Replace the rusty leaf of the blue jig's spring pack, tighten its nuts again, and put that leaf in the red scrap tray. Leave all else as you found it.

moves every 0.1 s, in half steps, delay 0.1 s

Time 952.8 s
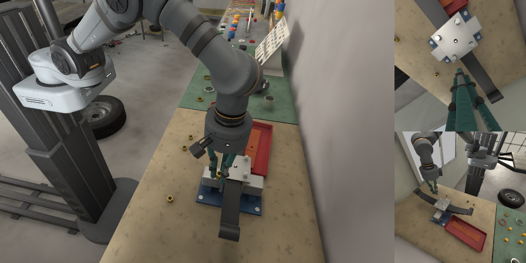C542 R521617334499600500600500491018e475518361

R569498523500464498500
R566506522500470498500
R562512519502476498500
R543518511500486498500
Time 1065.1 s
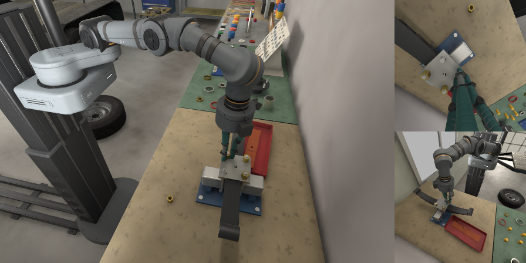C542 R529627360500600501406500533018e481548394

R500498500498562500500
R500498500498546500500
R498498500500530500500
R498498500500524500500
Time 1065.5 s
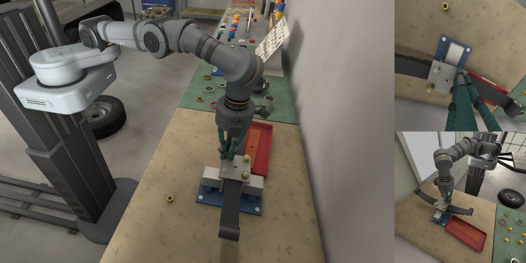C542 R529627360500600500422500562018e480549394

R500498500500522502500e502512500
R500498500500522502500
R500498500500522500500
R500498500500522500500
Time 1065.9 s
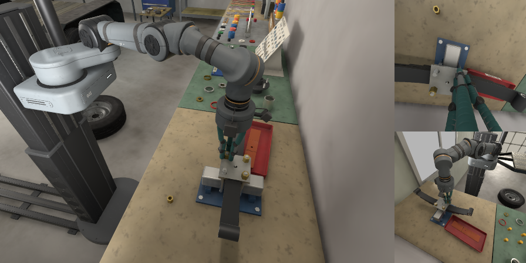C542 R529627360500600501432500573018e481551394

R498498500500522500500
R500500500500492500500
hold
hold
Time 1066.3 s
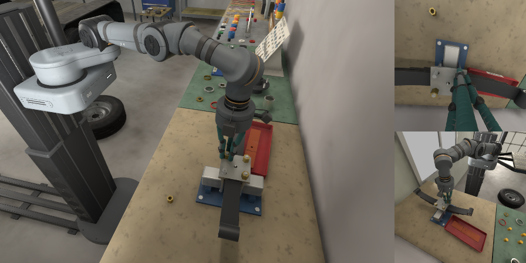C542 R529628360500600501434500575018e480551394

hold
hold
R500500500500526500500
R500500500500554500500
R500500500500566500500
